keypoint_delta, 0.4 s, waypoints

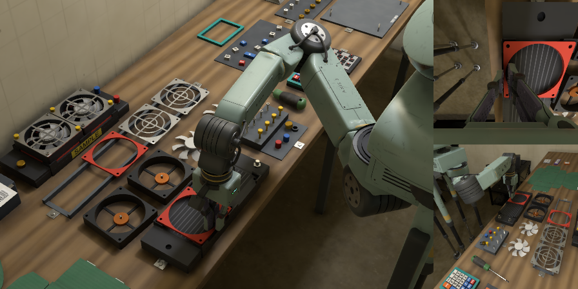R 3 969 796, -1 100 0, -84 -1 55, 7. Base. Camera 1025, 0 68 73, 100 -1 0

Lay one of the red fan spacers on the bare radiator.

R500507500493499504505499496 B500500500
